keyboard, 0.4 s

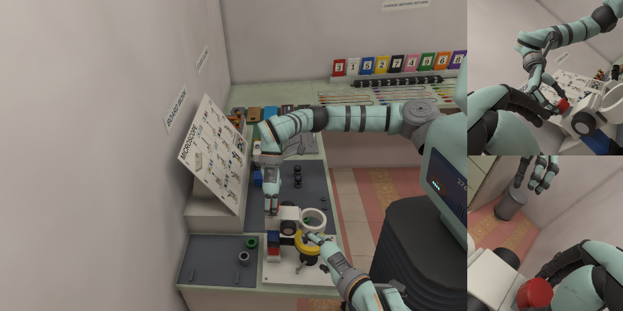R 34 612 542, -2 100 2, -24 1 -97, 29, tips 12 17 105, 18 59 106, 3 59 106. L 116 609 385, -30 77 56, 35 64 -69, 54, tips 12 -6 105, 17 -73 105, 3 -73 105. Base. Camera 1681, -8 62 78, 99 12 0

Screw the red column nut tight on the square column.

R> a1 s1 k1 e43 x15
